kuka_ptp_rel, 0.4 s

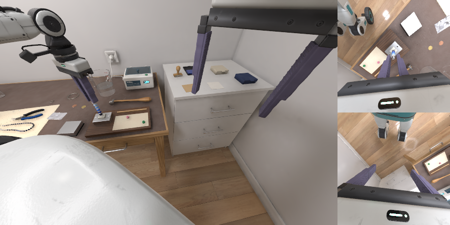R joints 134 2 -96 75 -46 97 -106, 369 51 309, 0 0 -100, 0 100 0, 128. L joints 42 115 -38 107 110 -91 7, 282 542 155, 0 0 -100, -12 99 0, 21. Torso joints 227. Camera 139 46 450, 60 40 -69, 55 -83 0

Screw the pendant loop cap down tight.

L: PTP_REL {A1 -5.19, A2 2.93, A3 1.74, A4 0.06, A5 2.66, A6 3.54, A7 43.60}
